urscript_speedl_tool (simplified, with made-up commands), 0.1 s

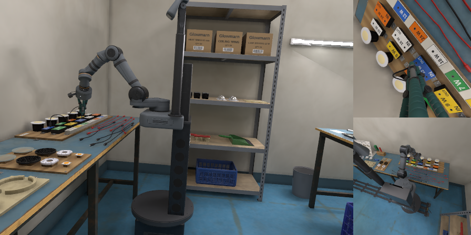R -644 272 1701, -23 86 46, 96 26 0, 10. Base. Camera 1124, 1 16 99, 100 -6 0

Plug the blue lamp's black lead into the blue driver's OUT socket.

speedl(in_tool([-0.040, 0.003, 0.015, -0.16, -0.03, -0.08]), a=5)
rq_move(255)
set_base([0.000, 0.000, 0.00])
